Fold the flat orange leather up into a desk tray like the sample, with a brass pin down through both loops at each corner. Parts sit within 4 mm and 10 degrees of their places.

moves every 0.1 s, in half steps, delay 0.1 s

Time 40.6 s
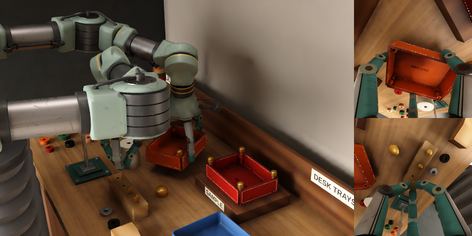C526 R459646491500600500410500456009t500488646i511506646m488506646e477580424 L496654531497599512534513407121t500573647i553469650m439465649e436583555

L494496508500432500500t498474503i492508501
R498496499 L494496508500428500500t498474503i493508501
R510494503503500500500 L492496507500426500500t498474503
R524490509 L491496505500426500500t498473503i494508501
R545484518504500501500 L489496504500426500500t498473503
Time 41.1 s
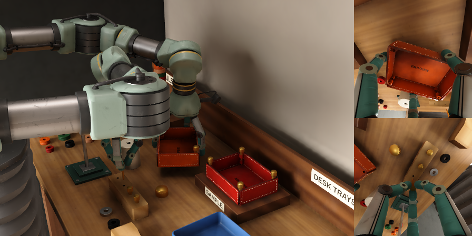C526 R461645492500600501410500456009t500488646i511506646m488506646e478580424 L495654532491599509577513438121t500573647i553469651m439465649e435585555

R561480526505500504500 L489496504500430500500t498473503
R582476535509498505500 L490496502500438500500t498473503i495507500e500520497
R596476541511498506500 L492498501500446500500t497473503m524530500
R604480543512498504500 L493506499500456500500t497473503
R601486540510500503500 L493516499500466500500t497473503
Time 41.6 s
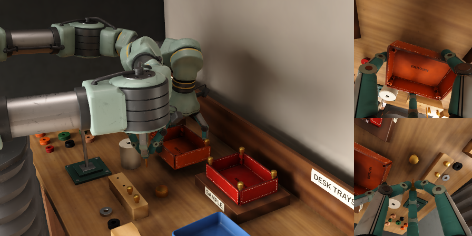C526 R481641501496600507411499455009t500488646i511506646m488506646e477577426 L493655533488599504597513481121t500573647i553469650m439464649e434588556

R582502532509500502500t500509496m508495496 L496526499500476500500t497473503
R555518524506500502500 L496534499500486500500t497473503i495508501
R527530511i489493494m510494495 L497536498500492500500t497473503i496508501
R510528503t500508496i491494495m508495496 L498534496t497473503
R501516498 L497522495t497473503
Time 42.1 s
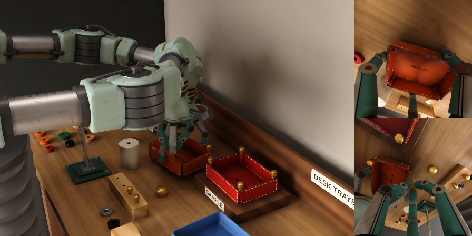C526 R490645506494599510411499454009t500488646i511506647m488506646e475580432 L493662533487599503599513490121t500573647i554469650m439464649e434594555

R498506496 Lt497473503
Lt497473503
Lt497473503m524531500
Lt497473503
R501498498 Lt497473503
R508498499 Lt497473503
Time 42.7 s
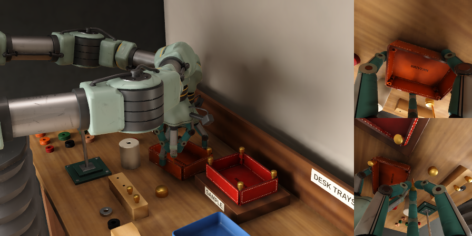C526 R491646505494599510411499455009t500488646i511506647m488506646e475581432 L493663533489599502599512491121t500573647i554469650m440464649e433594555

R519498502 Lt498473503
R526500506499500502500 Lt498472503
R529502505 Lt498472503
R522506505 Lt498472503
R512510502 Lt498472503i496507500
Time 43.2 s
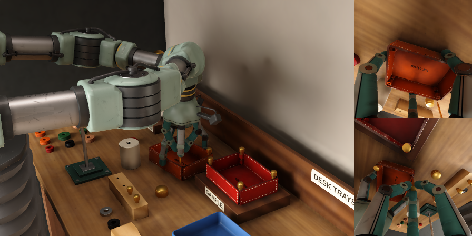C526 R496647507493599509411498455009t500488646i511506647m488506646e473581436 L493663533489599502599512491121t500573647i554469650m440464649e433594555

R503512500 Lt498472503
R500510497 Lt498472503
R497508498 Lt498472503i495507501
R497506498 Lt498472503
R497504498 Lt498472503
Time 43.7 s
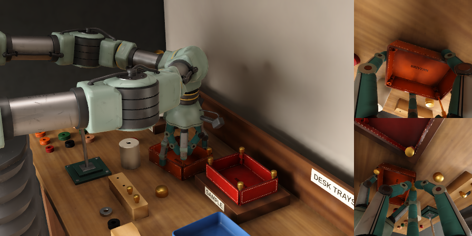C526 R496650507494599509411498455009t500488646i511506647m488506646e473583437 L493663533489599502599511491121t500573647i554469650m440464649e433595555

Lt498472503
Lt498472503
Lt498472503
Lt498472503
R498498499 Lt498472503
R498504499 Lt498472503
R497512500 Lt498472503
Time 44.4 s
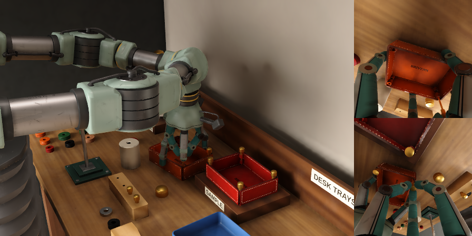C526 R496651507494599509411498455009t500488646i511506647m488506646e473583437 L493663533489599502599511491121t500573647i554469650m440464649e433594555

R496518499 Lt498472503
R496520499 Lt498472503
R496518499 Lt498472503
R497518500 Lt498472503
R497518500 Lt498472503
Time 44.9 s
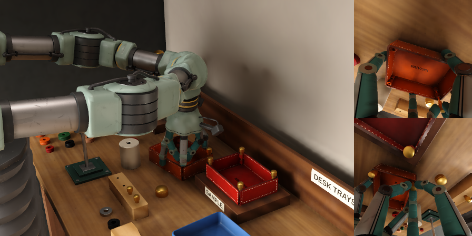C526 R496655508494599509411498455009t500488646i511506647m488506646e472586438 L493663533489599502599511491121t500573647i554469650m440464649e433594555

R497518500 L496502499t498472503
R496512499502500501500 Lt498472503
Lt498472503
Rt500509496i490493495m509493495 Lt498472503
Rt500510495i489493494m510492494 Lt498472503
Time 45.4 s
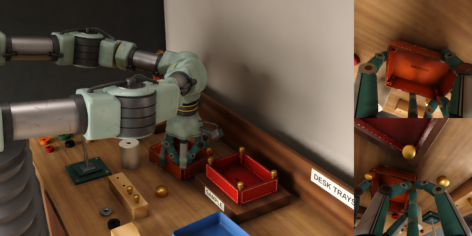C526 R496657508493599510411498455009t500488646i511506646m488506646e471587438 L493663533489599503599511491121t500573647i554469650m440464649e433595555

Rt500511494i488492493m512492493 Lt498472503
Rt500508496i491494495m509494495 Lt498472503
Rt500503499i497498499m503498499 Lt498472503i494507500
Rt500499500i501500500m499500500 Lt498472503
Rt500498500i502501500m498501500 Lt498472503
Rt500496500i503502500m497502500 Lt498472503
Rt500495501i503502500m496502500 Lt498473503m523530500
Rt500491501i505503500m495503500 Lt498473503i495506501
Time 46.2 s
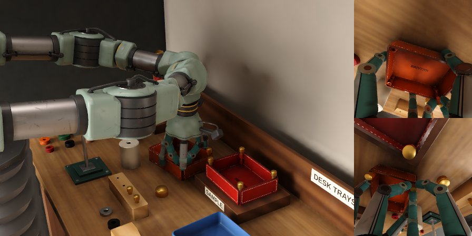C526 R496657508493599510411498455014t500487645i514508647m485508646e471587438 L493663533489599502599511490121t500573647i554469650m440464649e433595555

Rt500490502m497502500 Lt498473503m522530501
Rt500489502 Lt498474503m522529501
Rt500489503i501501500 Lt498474503
R500498497 Lt498473503m524531500
R500488497t500491504 Lt498472503m525531500
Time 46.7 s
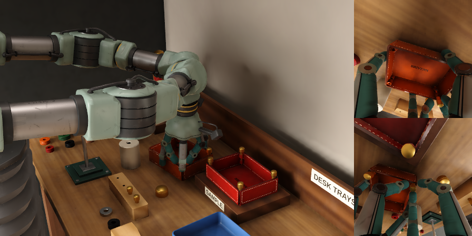C526 R495657508493599510411498455024t500480645i518510647m482510646e471587438 L493663533489599502599511490121t500573647i554469650m440464649e433595555

R497476495 Lt498472503m524531500
R484462485498500499500 Lt498472503i494507501
R465454470497500498500t500503500 Lt498472503
R442456451494500498500t500506498e525482440 Lt498472503
R422462435493502497500e527482432 L496500499t498472503
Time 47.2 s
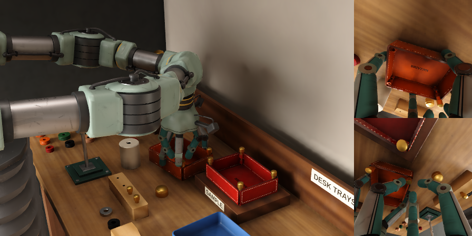C526 R489649503495600508411499455026t500477647i518510647m482510646e475583432 L493663533489599502599511490121t500573647i554469650m440464649e433594555

R406466425491502495500 L498490503t498472503
R402466421492504494500 L498478506t498472503
R402468421492502494500t500501500 L498462509500496503500t498472503
R406470425491502495500 L498450509500490500500t498472503
R421484439493502497500 L498454509500480500500t498472503
